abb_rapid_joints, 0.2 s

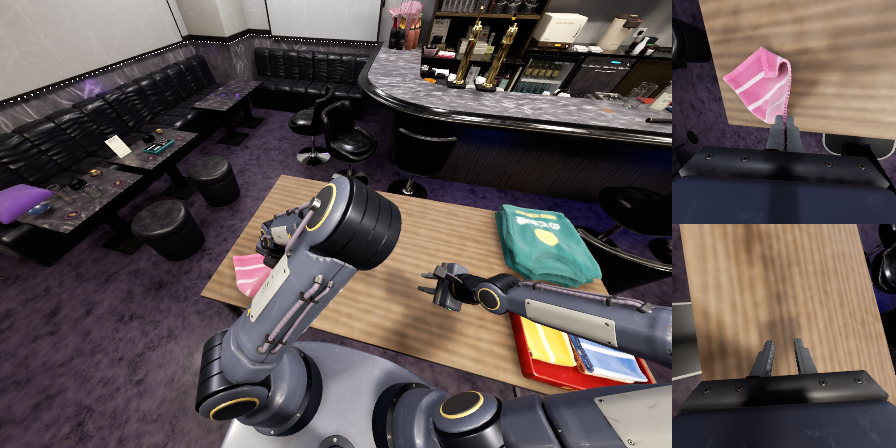R joints 50 27 44 133 -52 8 -54, 401 -163 200, 40 44 -81, 92 -13 38, 29. L joints -56 57 -81 129 46 28 -60, 358 300 186, 9 30 -95, -16 -94 -32, 3. Torso joints 592. Base. Camera 47 18 822, 63 16 -76, 25 -97 0
T_ROB_R: MoveAbsJ [49.6,27.0,44.4,133.3,-52.0,7.5,-53.9], vmax, fine, tool0;
T_ROB_R: g_MoveTo 29.0;
T_ROB_L: MoveAbsJ [-55.9,57.0,-80.6,129.0,45.7,28.1,-59.7], vmax, fine, tool0;
T_ROB_L: g_MoveTo 2.6;
Set_torso [592.0];
Set_base [0.0,0.0,0.0];

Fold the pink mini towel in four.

T_ROB_R: MoveAbsJ [61.6,32.1,55.8,132.0,-48.7,11.9,-59.9], vmax, fine, tool0;
T_ROB_L: MoveAbsJ [-62.1,57.9,-87.6,125.9,42.3,39.0,-55.1], vmax, fine, tool0;
T_ROB_L: g_MoveTo 0.3;
